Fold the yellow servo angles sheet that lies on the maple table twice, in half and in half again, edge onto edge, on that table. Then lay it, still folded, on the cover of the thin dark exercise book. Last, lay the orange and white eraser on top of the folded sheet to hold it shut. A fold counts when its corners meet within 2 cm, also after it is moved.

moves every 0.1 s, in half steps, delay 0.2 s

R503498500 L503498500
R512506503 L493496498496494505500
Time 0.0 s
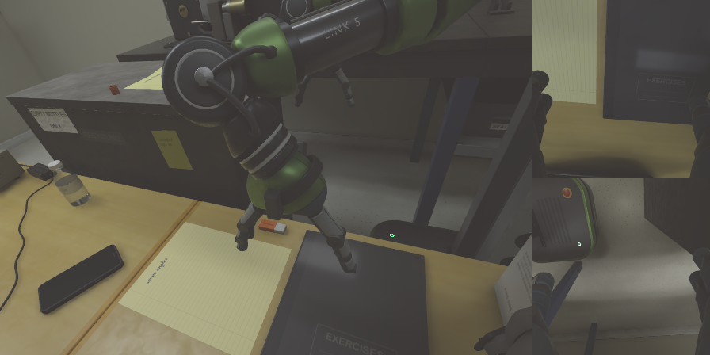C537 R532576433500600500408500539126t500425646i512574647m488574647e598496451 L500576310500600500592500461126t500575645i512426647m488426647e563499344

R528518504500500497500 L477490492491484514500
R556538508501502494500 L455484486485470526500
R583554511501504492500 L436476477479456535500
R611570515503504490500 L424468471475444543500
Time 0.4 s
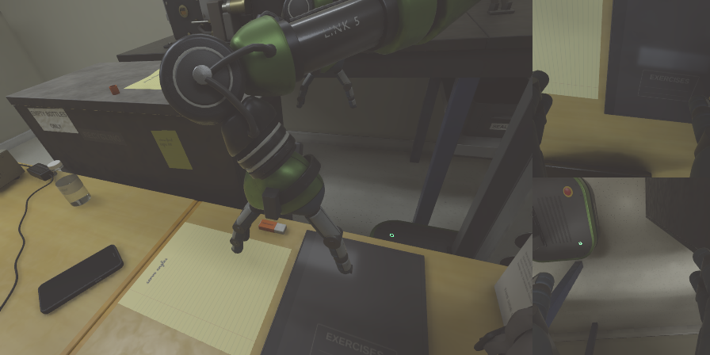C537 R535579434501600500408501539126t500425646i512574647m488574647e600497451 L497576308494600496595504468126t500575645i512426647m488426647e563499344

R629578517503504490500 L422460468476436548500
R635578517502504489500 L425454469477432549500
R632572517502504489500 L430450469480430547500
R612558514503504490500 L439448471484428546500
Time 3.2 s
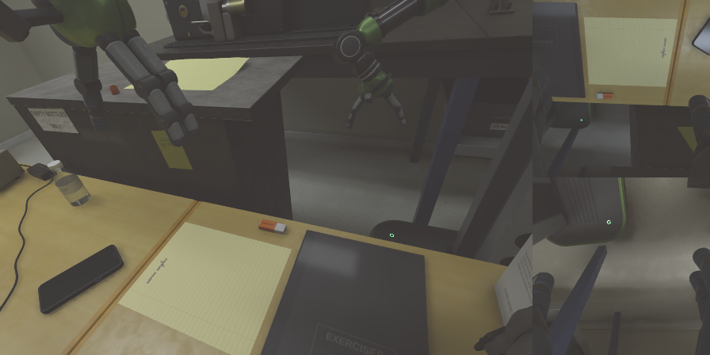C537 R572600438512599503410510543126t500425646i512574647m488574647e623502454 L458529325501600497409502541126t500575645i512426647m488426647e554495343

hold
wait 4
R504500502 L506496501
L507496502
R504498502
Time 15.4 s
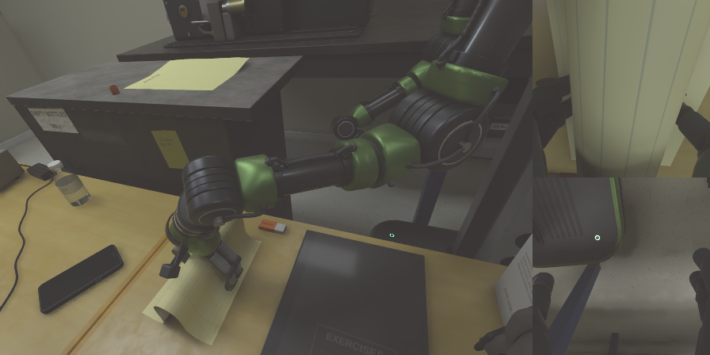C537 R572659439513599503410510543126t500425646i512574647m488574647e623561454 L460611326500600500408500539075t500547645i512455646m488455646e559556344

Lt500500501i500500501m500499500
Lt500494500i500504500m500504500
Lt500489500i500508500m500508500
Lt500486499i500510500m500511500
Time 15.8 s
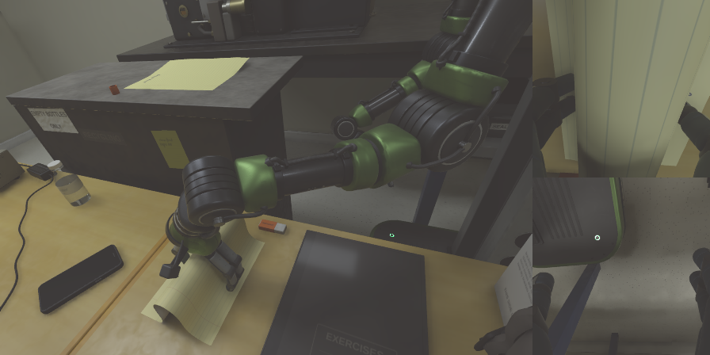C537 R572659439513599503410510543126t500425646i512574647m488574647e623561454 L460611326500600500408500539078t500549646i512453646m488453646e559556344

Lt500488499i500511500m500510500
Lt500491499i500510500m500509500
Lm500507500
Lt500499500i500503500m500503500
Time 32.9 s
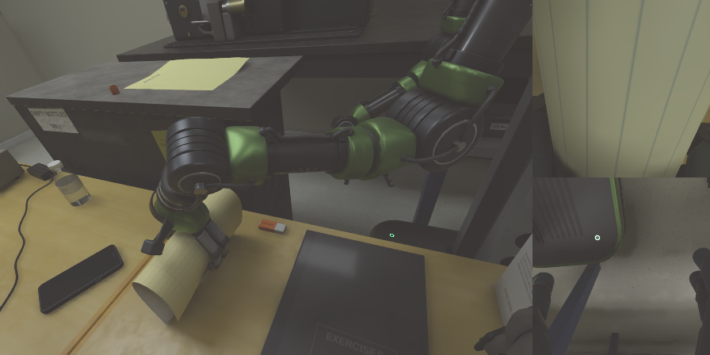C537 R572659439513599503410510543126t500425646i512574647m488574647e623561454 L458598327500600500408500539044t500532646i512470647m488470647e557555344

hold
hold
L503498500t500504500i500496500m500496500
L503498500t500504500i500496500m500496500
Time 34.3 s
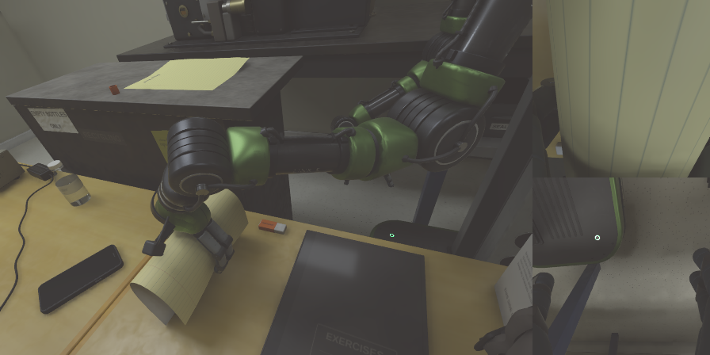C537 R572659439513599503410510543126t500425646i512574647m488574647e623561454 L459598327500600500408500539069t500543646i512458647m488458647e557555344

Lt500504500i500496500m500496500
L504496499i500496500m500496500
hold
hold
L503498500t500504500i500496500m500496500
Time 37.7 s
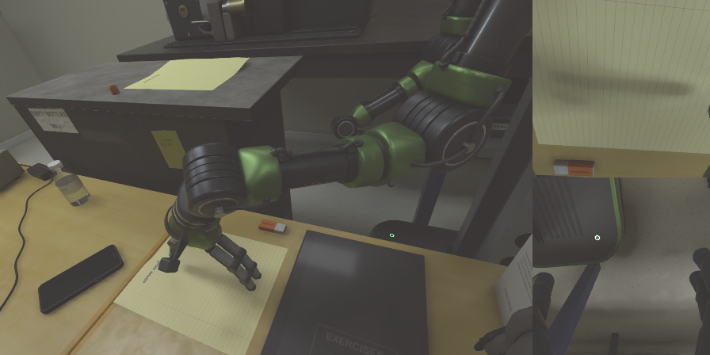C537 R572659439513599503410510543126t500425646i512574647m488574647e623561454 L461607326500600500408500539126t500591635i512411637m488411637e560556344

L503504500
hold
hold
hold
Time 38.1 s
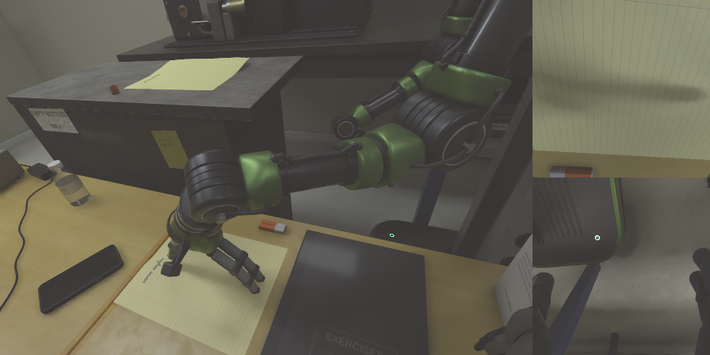C537 R572659439513599503410510543126t500425646i512574647m488574647e623561454 L461609326500600500408500539126t500596632i512405633m488405633e560556344

L489506506t500499500
L477514509t500497503i500502502m500502502
L476520511t500498502i500503502m500503502
L482522506t500497503
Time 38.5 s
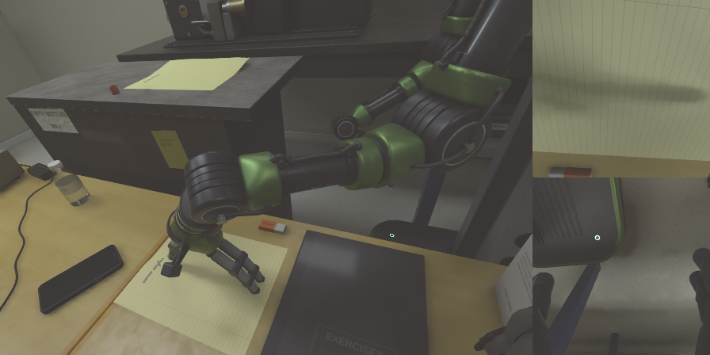C537 R572659439513599503410510543126t500425646i512574647m488574647e623561454 L460610326500600500408500539126t500594632i512405633m488405633e559556344

L492522503t500494504i500505503m500504503
L497518502500498500500t500500499i500501500m500501500
L501512502
hold
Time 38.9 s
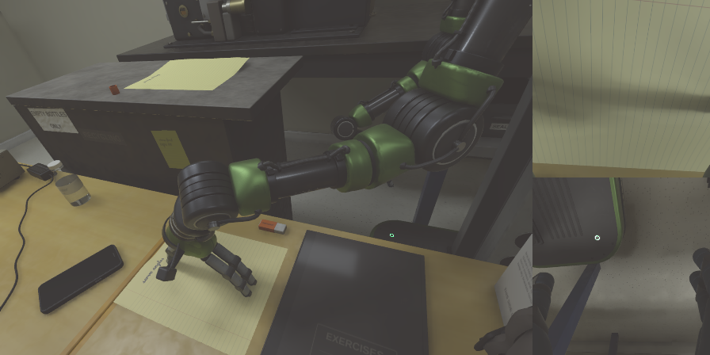C537 R572659439513599503410510543126t500425646i512574647m488574647e623561454 L457614327500600500408500538126t500590636i512409636m488409636e557555344

Lm500499499
hold
Lt500501500
hold
Lt500499501
L503498500t500495503i500503502m500503502
Lt500491505i500506504m500506504
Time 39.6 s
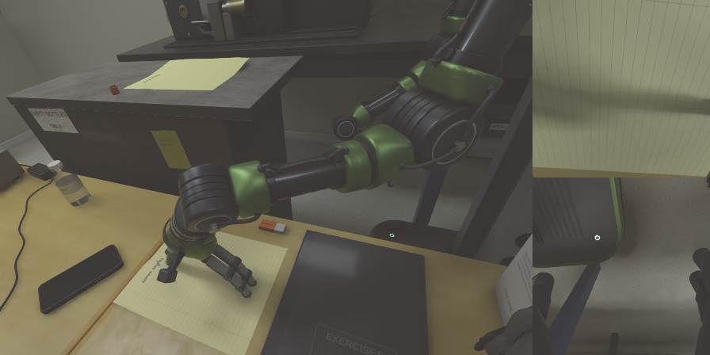C537 R572659439513599503410510543126t500425646i512574647m488574647e623561454 L457615327500600500407500538126t500594633i512408635m488408635e556555344

L503496500t500489506i500508505m500508505
L503496500
L504496502t500492504i500506503m500506503
Lt500494504i500505503m500505503
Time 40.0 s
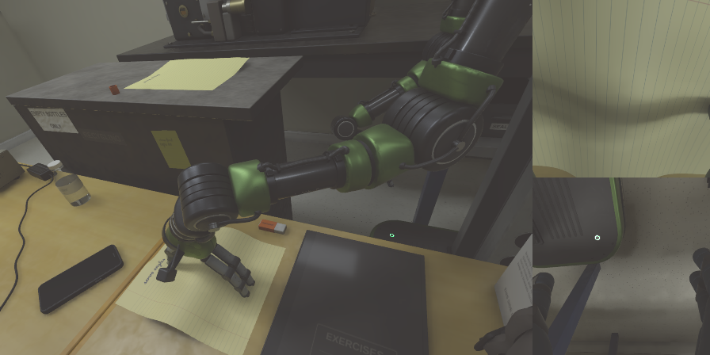C537 R572659439513599503410510543126t500425646i512574647m488574647e623561454 L457614327500600500407500538126t500587637i512413638m488413638e556555344

L504496502t500495503i500505502
Lt500495503i500504502m500504502
L503496500t500494503i500504502m500504502
L503496500i500503502m500504502
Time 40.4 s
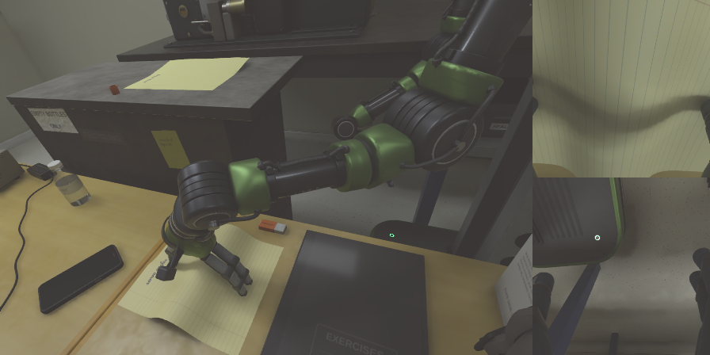C537 R572659439513599503410510543126t500425646i512574647m488574647e623561454 L457613327500600500407500538126t500583640i512417640m488417640e557555344

L503496500
L503496500t500488506i500512506m500512506
L503496500t500487507i500512507m500512507
L503496500t500487506i500511506m500511506
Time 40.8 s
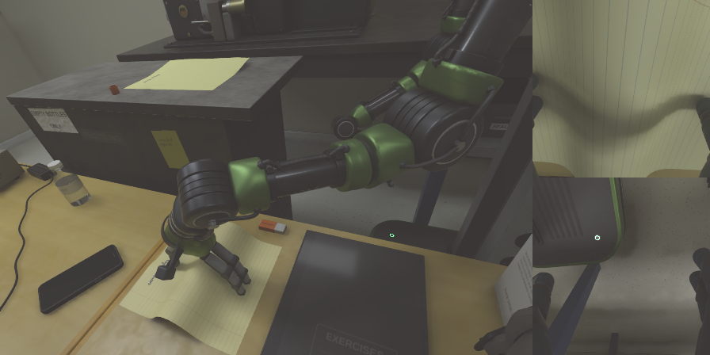C537 R572659439513599503410510543126t500425646i512574647m488574647e623561454 L457613327500600500407500538126t500579642i512421642m488421642e556555344

Lt500485504i500514504m500514504
Lt500491502i500509502m500509502
Lt500495501i500506501m500506501
Lt500499500i500501500m500501500
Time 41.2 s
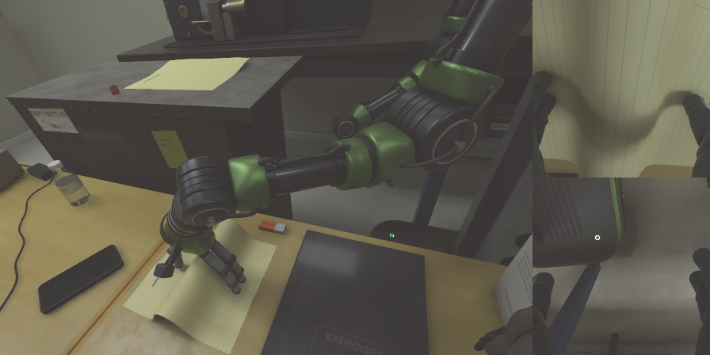C537 R572659439513599503410510543126t500425646i512574647m488574647e623561454 L457611327500600500407499538116t500566647i512433647m488433648e556555344

L504504499t500503500i500497500m500497500
Lt500507499i500495499m500495499
Lt500507499i500494499m500494499
Lt500506499i500496499m500495499
Lt500501499i500500499m500500499
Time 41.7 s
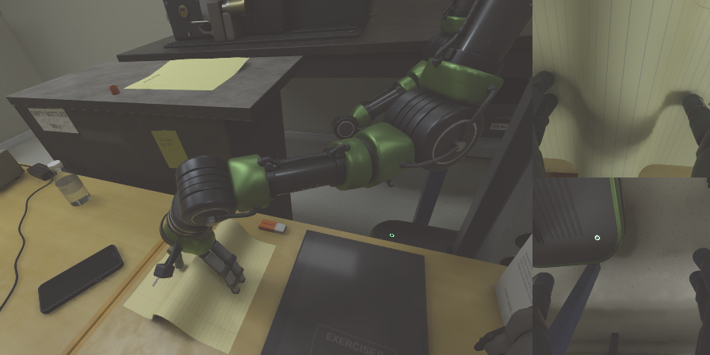C537 R572659439513599503410510543126t500425646i512574647m488574647e623561454 L457611327500600500407500538126t500572646i512429647m488429647e556555344

Lt500497501i500503501m500503501
Lt500491503i500507502m500507502
Lt500486504i500511503m500511503
hold
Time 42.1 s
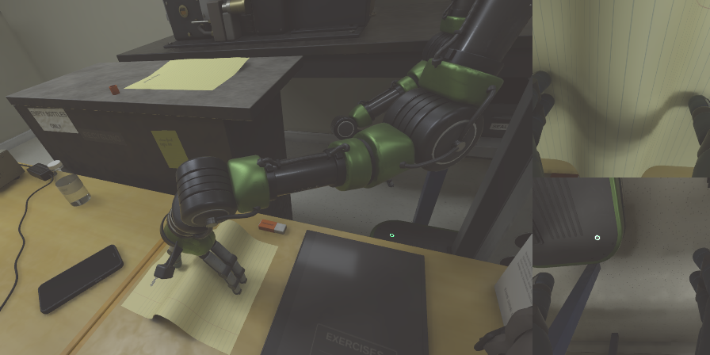C537 R572659439513599503410510543126t500425646i512574647m488574647e623561454 L457612327500600500407500538126t500573646i512429646m488429647e556555344

Lt500489503
Lt500491501i500506501m500506501
Lm500505501
L504506502
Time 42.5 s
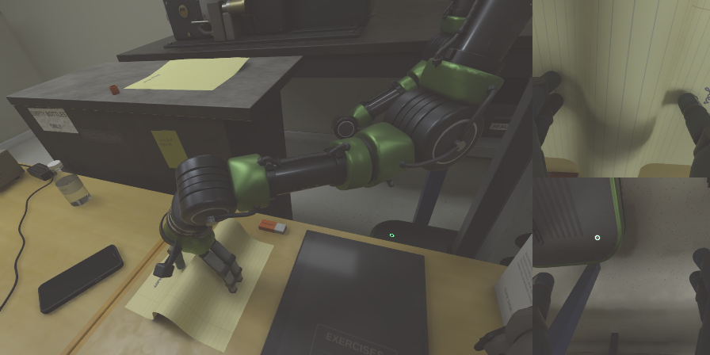C537 R572659439513599503410510543126t500425646i512574647m488574647e623561454 L457611327499600500407499538110t500564648i512437648m488437649e556555344

Lt500494500i500505500m500505500
Li500505500m500505500
Lt500495500i500505500m500506500
L503504500t500494500i500506500m500506500
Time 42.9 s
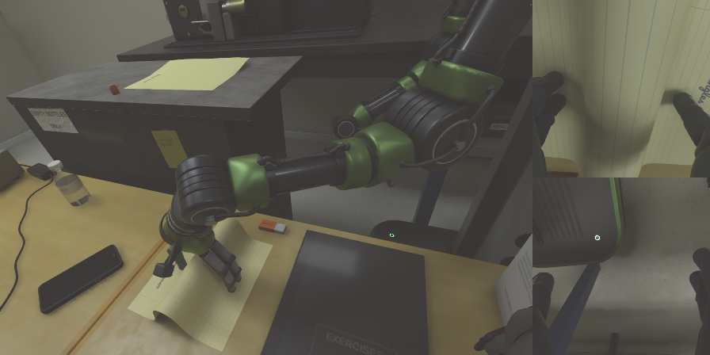C537 R572659439513599503410510543126t500425646i512574647m488574647e623561454 L457611327500600500407500538102t500559648i512440648m488440648e556555344

Lt500494500i500506500m500506500
Lt500494500i500506500m500506500
Lt500494500i500506500m500506500
Lt500494500i500506500m500507500
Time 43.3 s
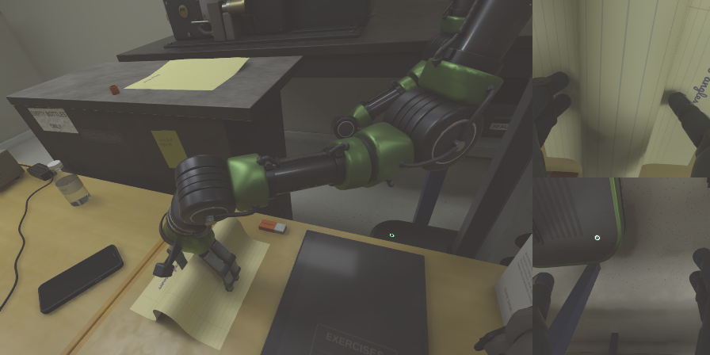C537 R572659439513599503410510543126t500425646i512574647m488574647e623561454 L457611327500600500407500538091t500553647i512445648m488445648e556555344

Lt500494500i500507500
Lt500493499i500507500m500507500
Lt500493499i500507500m500507500
Lt500493499i500508500m500508500
Lt500492499i500509499m500510499
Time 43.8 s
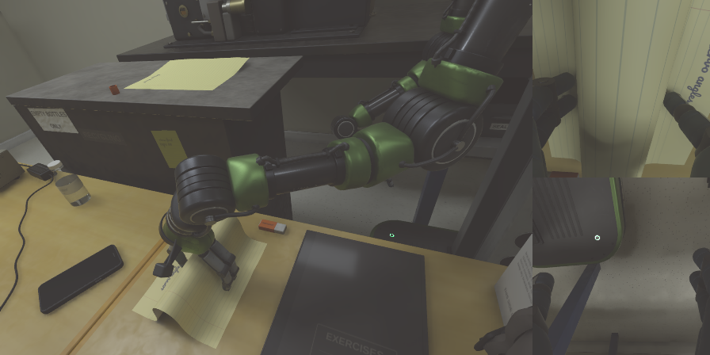C537 R572659439513599503410510543126t500425646i512574647m488574647e623561454 L457611327500600500407500538080t500548647i512450647m488450648e556555344

Lt500492499i500510499m500510499
Lt500492499i500509499m500509499
Li500507499m500507499
Li500505500m500505500
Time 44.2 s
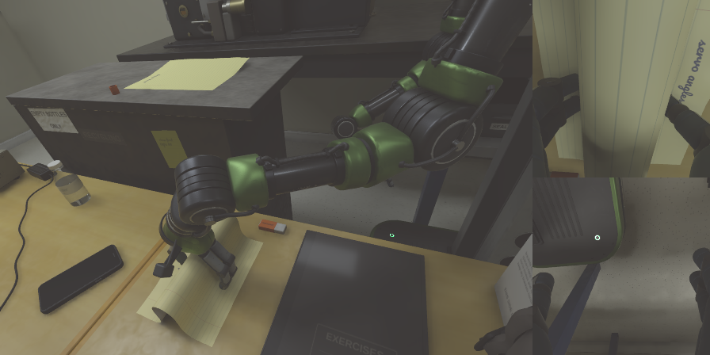C537 R572659439513599503410510543126t500425646i512574647m488574647e623561454 L457611327500600500407500538063t500539646i512459646m488459647e556555344

Lt500501500i500501500m500501500
Lt500505500i500496500m500496500
Lt500507500i500494500m500494500
L503500500t500507501i500493501m500493501
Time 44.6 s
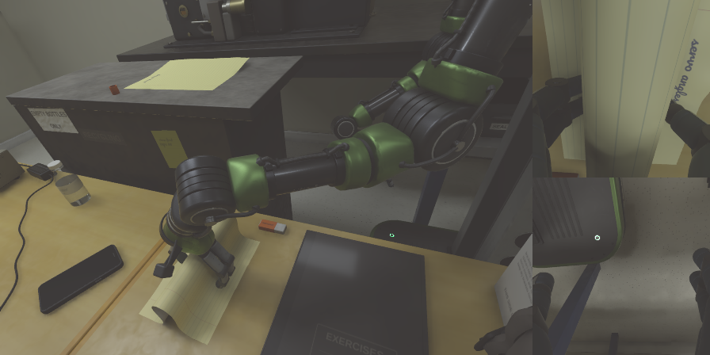C537 R572659439513599503410510543126t500425646i512574647m488574647e623561454 L457611327500600500407500538059t500538645i512463646m488463646e556555344

Lt500506501i500494501m500494501
Li500495501
Lt500503500m500497500
Lt500501500i500499500m500499500
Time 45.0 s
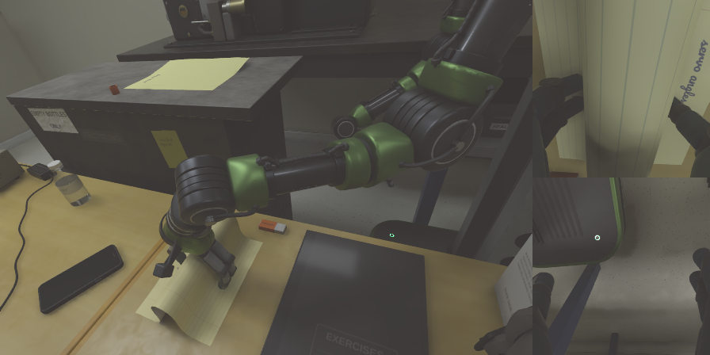C537 R572659439513599503410510543126t500425646i512574647m488574647e623561454 L457611327500600500407500538071t500545646i512457647m488457647e556555344

Lt500495500i500504500m500504500
Lt500490499i500508500m500508500
Lt500487498i500510499m500510499
Lt500488498i500510499m500510499
Lt500490499i500510499m500510499
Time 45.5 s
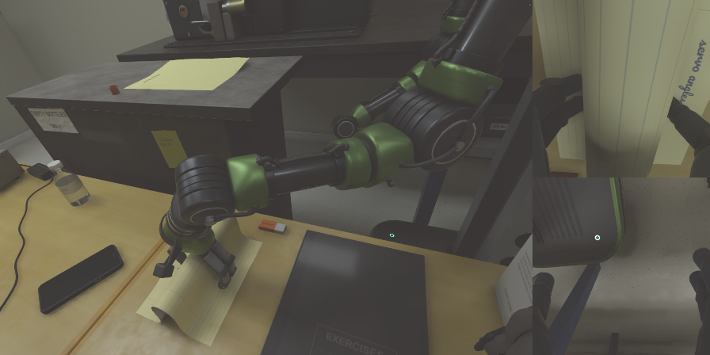C537 R572659439513599503410510543126t500425646i512574647m488574647e623561454 L457611327500600500407500538059t500538645i512462647m488462647e556555344

Li500508500m500508500
Lt500497500
hold
Lt500501500i500500501m500500501
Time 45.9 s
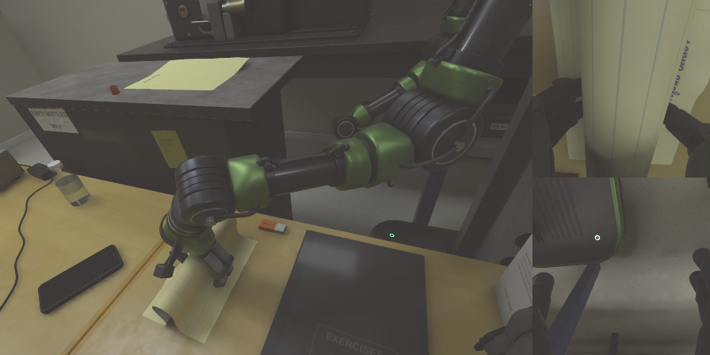C537 R572659439513599503410510543126t500425646i512574647m488574647e623561454 L457611327500600500407500538040t500529644i512471646m488471646e556555344

Lt500504501i500497500m500497500
Lt500505502i500496501m500496501
Lt500504501i500495500m500495500
Lt500503501i500495501
Lt500499500i500501500m500501500
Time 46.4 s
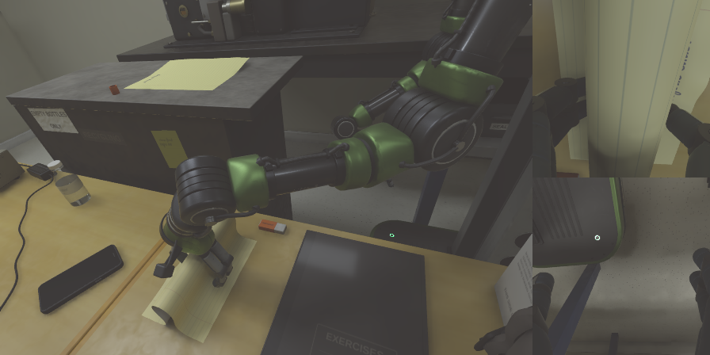C537 R572659439513599503410510543126t500425646i512574647m488574647e623561454 L457611327500600500407500538045t500532645i512470646m488470646e556555344

Lt500495500i500505500m500505500
Lt500491498i500508499m500508499
Lt500489498i500509499m500508499
Lt500490497i500509498m500509498
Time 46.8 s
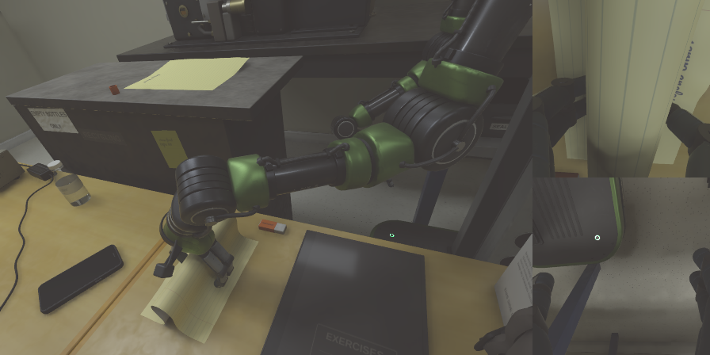C537 R572659439513599503410510543126t500425646i512574647m488574647e623561454 L457611327500600500407500538043t500531645i512470646m488470646e556555344

L503500500t500493498i500507499m500507499
Lt500494499i500506499m500507499
Li500504500
L503496500t500495500i500505500m500505500
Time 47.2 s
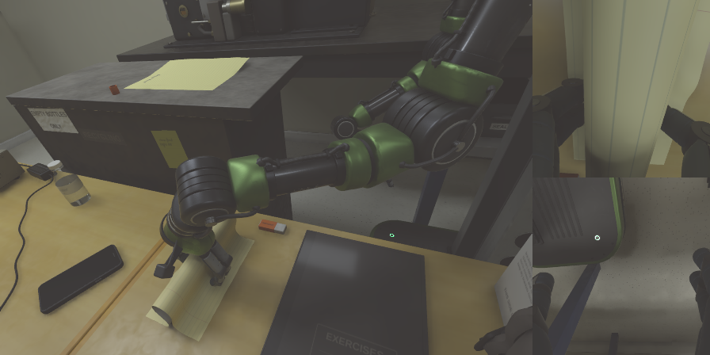C537 R572659439513599503410510543126t500425646i512574647m488574647e623561454 L457612327500600500407500538023t500520643i512479645m488479645e556555344

Lt500496500i500504500m500504500
L501494502t500496500i500504500m500504500
L501494502t500496499i500504499m500504499
L501494502t500496499i500504499m500504499
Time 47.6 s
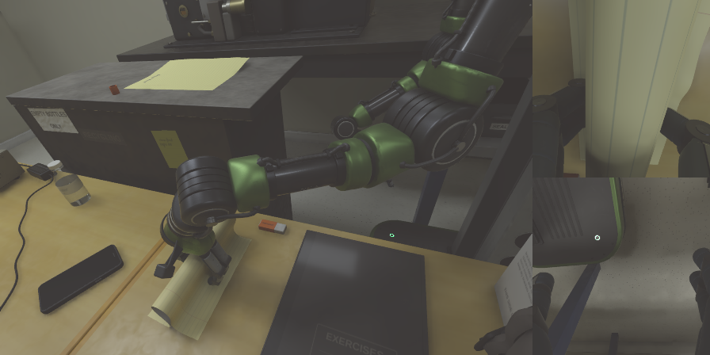C537 R572659439513599503410510543126t500425646i512574647m488574647e623561454 L457611327500600500407500538013t500515643i512484645m488484645e557555344

L503492500t500496499i500504499m500504499
L503492500m500503500
L503490500t500498500i500503500
Lt500498500m500502500
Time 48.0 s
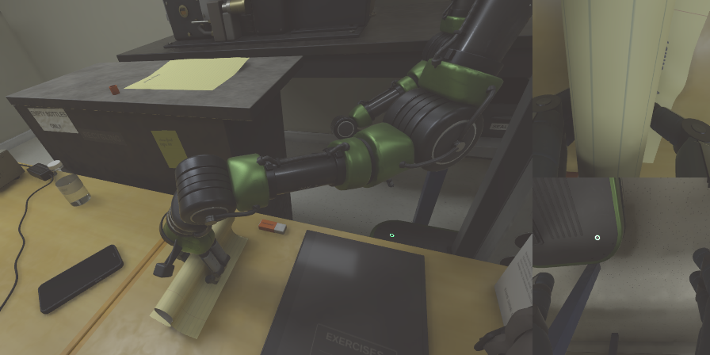C537 R572659439513599503410510543126t500425646i512574647m488574647e623561454 L457611327500600500407500538005t500510642i512488644m488489644e557555344

L501492502t500498500i500503500m500502500
Lt500498500m500503500
Lm500502500
Lt500500501i500501501
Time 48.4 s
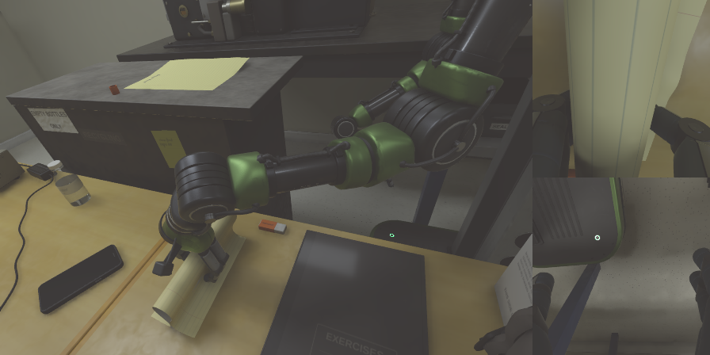C537 R572659439513599503410510543126t500425646i512574647m488574647e623561454 L457610327500600500407500538001t500509642i512491644m488491644e556555344

Lt500501501i500499501m500499501
L503498500t500503502i500498501m500498501
hold
L503496500m500499501
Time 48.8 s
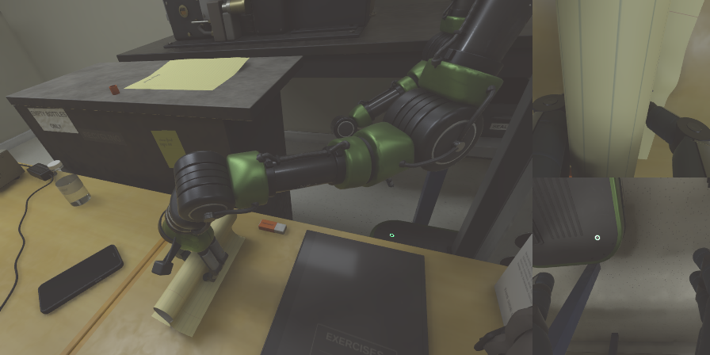C537 R572659439513599503410510543126t500425646i512574647m488574647e623561454 L457610327500600500407500538001t500509643i512491645m488491645e556555344

L503494500
L503492500
L503490500
L501490502
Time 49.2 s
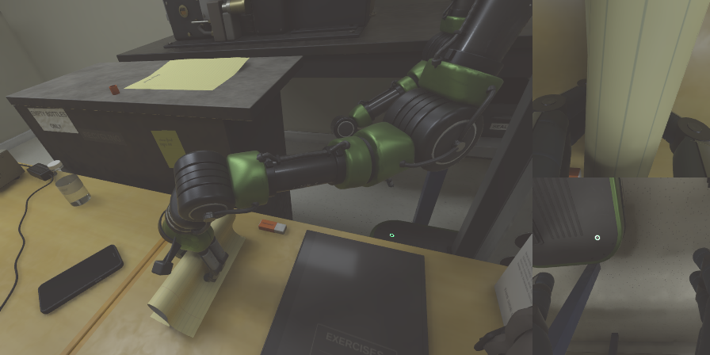C537 R572659439513599503410510543126t500425646i512574647m488574647e623561454 L457609327500600500407500538005t500511644i512490645m488489646e557555344

L501488502
L501488502
L503486500
L503484500
